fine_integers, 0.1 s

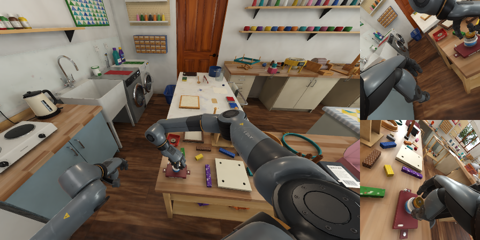R 476 -153 90, -1 1 -100, -77 -64 0, 43, tips 17 17 123, 26 76 124, 6 76 124, -13 40 66. L 475 113 156, -1 -1 -100, -93 36 0, 58, tips 17 -10 124, 27 -84 125, 6 -84 124, -13 -40 66. Base. Camera 130 -32 691, 72 -30 -63, -38 -92 0
47600,-15251,9021,-28434,13278,261,4288,1683,1672,12344,2619,7588,12421,560,7633,12412,-1312,4033,6633,47510,11284,15639,17678,-25856,65,5786,1704,-955,12378,2693,-8381,12452,560,-8401,12446,-1313,-4045,6650,0,0,0

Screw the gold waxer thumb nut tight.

47671,-15428,9032,-30865,5883,150,4299,1674,1685,12345,2634,7591,12419,560,7638,12407,-1320,4031,6643,47483,11259,15655,17678,-25856,70,5837,1716,-963,12380,2709,-8397,12453,560,-8418,12450,-1331,-4019,6619,-5,0,-2
